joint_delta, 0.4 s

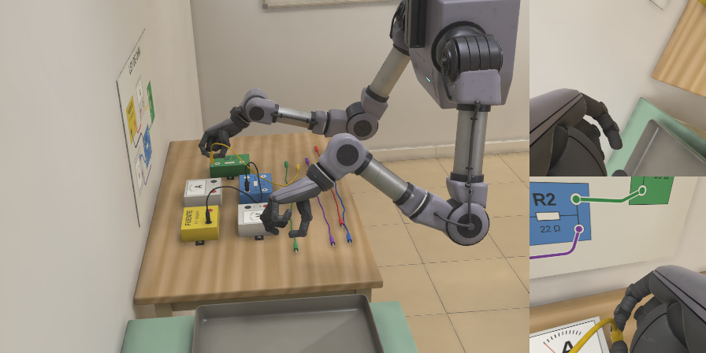R joints 21 8 85 7 -59 47, 642 -312 106, 30 42 -86, 80 -60 -2, 0, tips 14 35 108, 22 55 110, 5 45 63, -12 43 56, -28 40 51. L joints -1 16 131 1 -82 -13, 460 362 205, 21 37 -90, -96 24 -12, 10, tips 15 -29 108, 22 -64 109, 5 -44 74, -11 -40 66, -27 -38 59. Torso joints 599. Base. Camera 505 1578 918, -1 -91 -42, -100 4 -6

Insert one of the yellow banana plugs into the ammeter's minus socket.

R464509510528524603500t505516493i499483488m500500500r500500500l500500500 L500499500500500500501t499501500i500499500m500500500r500500499l500500500 B500500500
